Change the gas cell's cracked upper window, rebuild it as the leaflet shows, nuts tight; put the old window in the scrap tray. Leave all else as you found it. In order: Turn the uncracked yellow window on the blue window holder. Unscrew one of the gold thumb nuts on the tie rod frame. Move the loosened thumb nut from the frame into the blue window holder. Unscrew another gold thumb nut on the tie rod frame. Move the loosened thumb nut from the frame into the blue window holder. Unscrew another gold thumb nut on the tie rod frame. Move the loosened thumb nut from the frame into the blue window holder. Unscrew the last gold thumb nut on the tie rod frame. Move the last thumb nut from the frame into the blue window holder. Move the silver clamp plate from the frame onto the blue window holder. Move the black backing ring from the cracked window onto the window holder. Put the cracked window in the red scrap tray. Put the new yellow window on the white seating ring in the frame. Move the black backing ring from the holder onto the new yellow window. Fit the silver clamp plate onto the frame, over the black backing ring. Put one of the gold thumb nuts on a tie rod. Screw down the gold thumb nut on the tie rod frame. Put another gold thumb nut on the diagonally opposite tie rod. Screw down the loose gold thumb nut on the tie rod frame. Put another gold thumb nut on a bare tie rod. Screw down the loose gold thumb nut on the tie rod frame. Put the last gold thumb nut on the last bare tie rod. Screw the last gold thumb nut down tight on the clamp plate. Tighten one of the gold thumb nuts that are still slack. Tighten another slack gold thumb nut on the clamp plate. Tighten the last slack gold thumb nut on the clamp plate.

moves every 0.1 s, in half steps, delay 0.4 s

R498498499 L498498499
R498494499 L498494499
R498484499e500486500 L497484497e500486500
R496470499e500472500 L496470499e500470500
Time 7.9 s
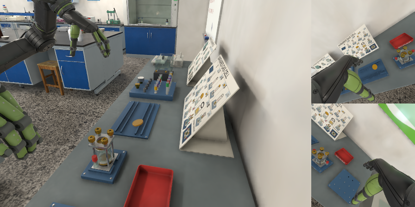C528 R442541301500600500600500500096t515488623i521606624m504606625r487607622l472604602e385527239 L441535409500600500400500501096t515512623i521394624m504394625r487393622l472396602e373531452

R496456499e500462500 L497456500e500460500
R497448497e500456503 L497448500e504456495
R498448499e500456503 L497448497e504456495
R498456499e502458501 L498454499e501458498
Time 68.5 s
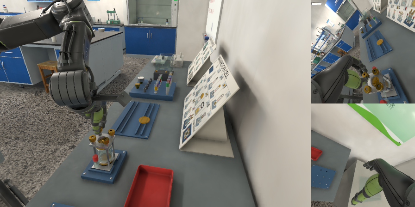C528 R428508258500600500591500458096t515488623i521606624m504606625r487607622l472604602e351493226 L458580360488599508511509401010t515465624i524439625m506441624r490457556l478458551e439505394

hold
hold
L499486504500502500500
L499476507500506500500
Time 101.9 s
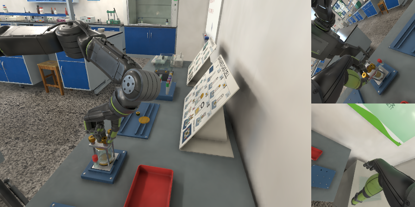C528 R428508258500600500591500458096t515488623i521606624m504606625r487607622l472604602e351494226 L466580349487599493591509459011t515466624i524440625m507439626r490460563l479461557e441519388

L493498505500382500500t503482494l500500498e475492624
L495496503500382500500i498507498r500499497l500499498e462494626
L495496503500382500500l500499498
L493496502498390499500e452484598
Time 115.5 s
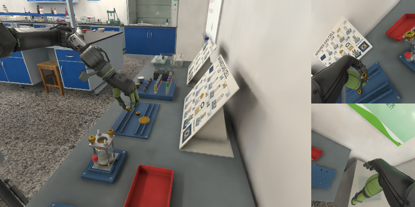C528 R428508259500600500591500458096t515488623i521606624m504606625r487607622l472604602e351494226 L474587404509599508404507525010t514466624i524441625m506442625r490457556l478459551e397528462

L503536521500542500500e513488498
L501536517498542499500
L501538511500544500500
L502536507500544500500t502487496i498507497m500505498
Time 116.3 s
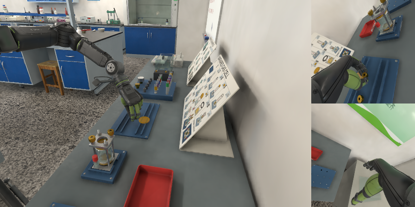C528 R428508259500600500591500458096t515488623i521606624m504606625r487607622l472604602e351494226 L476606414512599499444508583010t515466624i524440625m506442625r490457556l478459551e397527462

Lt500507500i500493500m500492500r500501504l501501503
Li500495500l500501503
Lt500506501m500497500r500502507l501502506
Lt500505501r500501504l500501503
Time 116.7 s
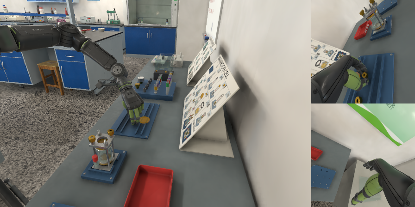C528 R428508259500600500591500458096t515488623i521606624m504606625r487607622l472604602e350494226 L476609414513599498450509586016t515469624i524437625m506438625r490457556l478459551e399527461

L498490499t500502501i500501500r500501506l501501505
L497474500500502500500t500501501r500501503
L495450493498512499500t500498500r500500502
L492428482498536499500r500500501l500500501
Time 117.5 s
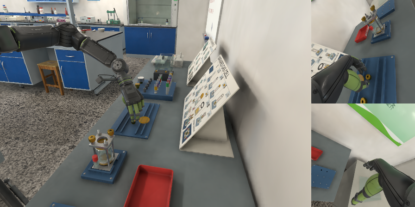C528 R428508259500600500591500458096t515488623i521606624m504606625r487607622l472604602e351494226 L476599412513599496461509592026t515474625i524433625m506433625r490460565l479461559e397527461

L483422419499618502500
L483438406500616500500
L482456395500616500500
L481478388502618501500
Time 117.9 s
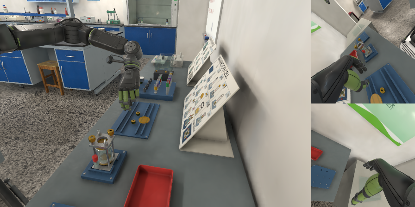C528 R428508259500600500591500458096t515488623i521606624m504606625r487607622l472604602e351494226 L474582403509599488526509596026t515474624i524433625m506433625r490460566l479461559e408522455

L483498388502616501500e570488336
L485510395502612501500e548488338
L485518413500598500500e528490360
L487528444500572500500e513500403
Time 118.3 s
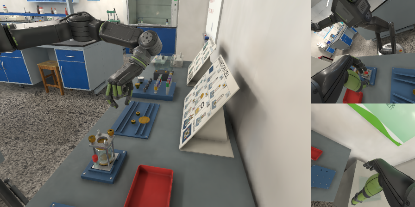C528 R428508259500600500591500458096t515488623i521606624m504606625r487607622l472604602e350493226 L470570379495599486594509532026t515474624i524433625m506433625r490460566l479461559e433516425

L492526472500544500500e504504440
L497514492500518500500e501506472
L497502500498504499500e502506491
hold
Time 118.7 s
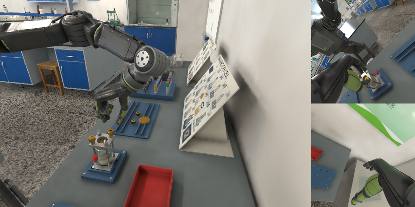C528 R428508258500600500591500458096t515488623i521606624m504606625r487607622l472604602e350493226 L468575360487599493592510461026t515474624i524433625m506433625r490460566l479461559e441514397

L499498502
L498500499
L497510500
L496518502t500495500i500505500m501505500
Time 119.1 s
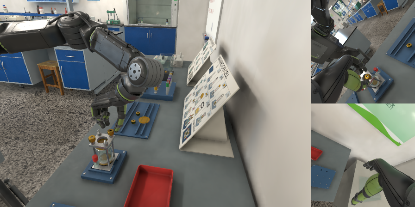C528 R428508259500600500591500458096t515488623i521606624m504606625r487607622l472604602e350493226 L468577360486599494588509454026t515474624i524433625m506433625r490460566l479461559e441514394

L496518502
L497512500t500495500i500505500m500505500
L497504500t500495500i500505500m500505500
L497500500t500496500i500505500m500505500
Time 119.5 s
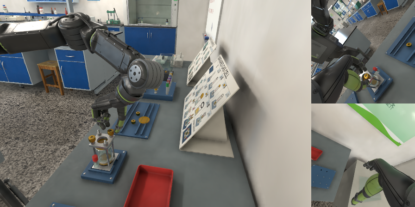C528 R428508259500600500591500458096t515488623i521606624m504606625r487607622l472604602e350493226 L468579359486599494588509454024t515473624i524434625m506434625r490460566l479461559e441516394

Lt500499500i499501500m500501500
Lt500492498i499503499m500503498r500500499l500500499
L499498502500490500500t501486495i498505497m499506496r500500497l501500497
L499498502500468500500t502483494i499508497m499508496
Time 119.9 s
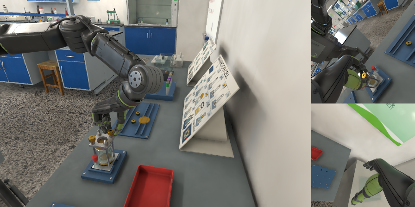C528 R428508259500600500591500458096t515488623i521606624m504606625r487607622l472604602e350493226 L468581359486599494588509454013t515468625i524441626m507439626r490460566l479461559e441517394

L497498503500438500500r500500497l501499497e497506537
L495498503500410500500i499509497m500510496r500500497l501500498
L493496505500392500500t503485495l500500498e484496595
L493498505500384500500r500500497l500500498e472500616
L495496503500382500500e457504627
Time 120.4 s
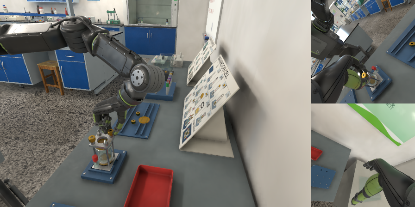C528 R428508259500600500591500458096t515488623i521606624m504606625r487607622l472604602e350493226 L468581359488599492595509470011t514465624i524441625m506439625r490460563l479461557e441518398

L496496502500382500500t503484495r500499497l500499498
L496496502500386500500
L496496502498396499500e443490588
L497498500500404497500r499499498l500499499
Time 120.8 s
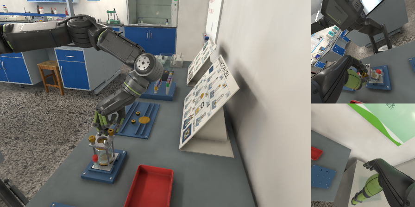C528 R428508259500600500591500458096t515488623i521606624m504606625r487607622l472604602e350494226 L468581360497599486587509548010t514466624i524442625m507439625r491460560l479461554e435518422

L496498499500420497500
L496496499500438497500
L497496500501446498500r500498499l500499499
L498498499500448500500t503486495i498507498m499509496
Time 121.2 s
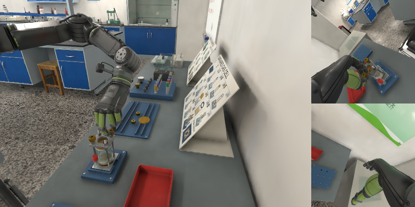C528 R428508259500600500591500458096t515488623i521606624m504606625r487607622l472604602e351493226 L467581360507599489524509597010t515465624i525441625m507439625r491459558l479460552e422516442

L498498499500448500500t503489497i498505499m499507498e492498509
L496498499500448500500e495514509
L497498500500448500500t501489497i498507498
L500498500500446500500e508518494
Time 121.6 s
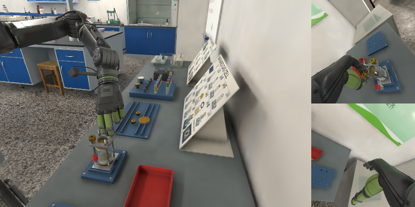C528 R428508259500600500591500458096t515488623i521606624m504606625r487607622l472604602e351494226 L467581360512599495476508597010t515466624i525441625m507440625r490458556l478458551e417514446

L498498499501444498500t500489496m500507497
L498498499501432498500m500506497
L500498497500420500500t501488496
L500498497498410499500t501485495i499508497m500507496e553484430
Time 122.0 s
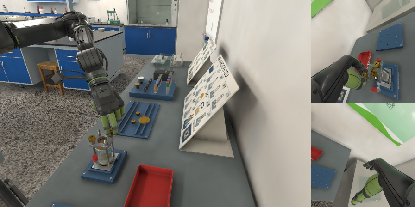C528 R428508259500600500591500458096t515488623i521606624m504606625r487607622l472604602e351493226 L467581360513599500442508581011t516466624i524440626m506440626r490457556l478458551e417517447

L500498497500398500500t501483495i498509497m500508497
L501498498500388500500m500508497
L501498498503382500500t501483494i498508497e558496375
L501498498503382500500e544494379
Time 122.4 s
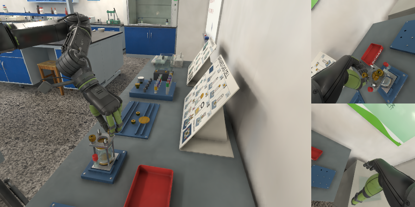C528 R428508259500600500591500458096t515488623i521606624m504606625r487607622l472604602e351494226 L467581360511599507408507539011t516466624i524441626m506440625r490457556l478458551e426516437

L500500500503382503500e528476382
L500498503503382503500e515462391
L502498504502382501500e506468407
L500498503500388500500e503490429
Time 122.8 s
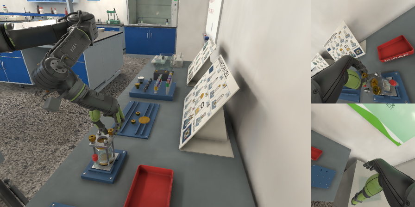C528 R428508259500600500591500458096t515488623i521606624m504606625r487607622l472604602e351493226 L467581359503599513410508458011t515467624i523442625m507440625r490457556l478458551e438514413

L499498504500412500500e502502452
L499498504500438500500t502489497i499505499m499505498e500500466
L497496503500466500500t500497500i500501500m500501500
L497498503500488500500t500502500i500499500m500498500
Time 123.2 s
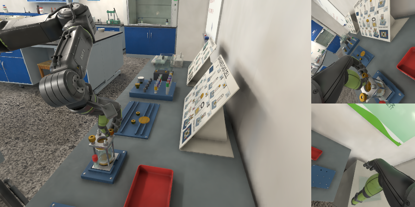C528 R428508258500600500591500458096t515488623i521606624m504606625r487607622l472604602e350493226 L468581359491599511475508403011t515467624i524442625m507440625r490457556l478458551e440508394

Lt500503500i500496500m500496500
Lt500506499i500493499m500493499r500501501l500500501
Li500493500m500494500r500502504l500502504
Lm500497500l500501503
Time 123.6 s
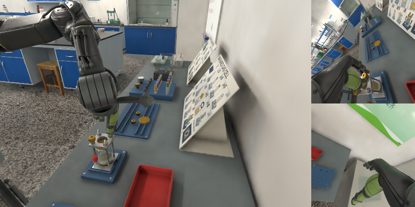C528 R428508259500600500591500458096t515488623i521606624m504606625r487607622l472604602e350493226 L468581359487599507515508401012t515468625i524441626m506440626r490457556l478458551e440508390

Lt501501500r500501506l500501504
Lr500501505
L497496500500516500500t500499500r500501504l501502504
L496492499500540500500r500501503e496480502
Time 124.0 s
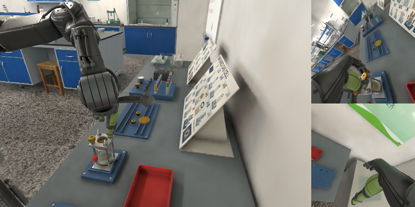C528 R428508259500600500591500458096t515488623i521606624m504606625r487607622l472604602e350493226 L468581359487599507515509401025t514473624i524434625m506433625r490459558l478459553e440508390

L497490500500568500500r500500502l501501503e494472513
L496490499498594499500e491466532
L494492500498606499500e488466548
L496494502500610500500e486472562
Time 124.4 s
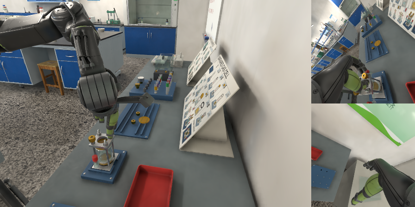C528 R428508259500600500591500458096t515488623i521606624m504606625r487607622l472604602e350493226 L468581359487599508506508401026t515474624i524433625m506433625r490460564l478461557e440506391

L496498502500610500500e489506586
L494498500498610499500e486536614
L495498503497610500500e474550625
L496498505497608500500e457554635
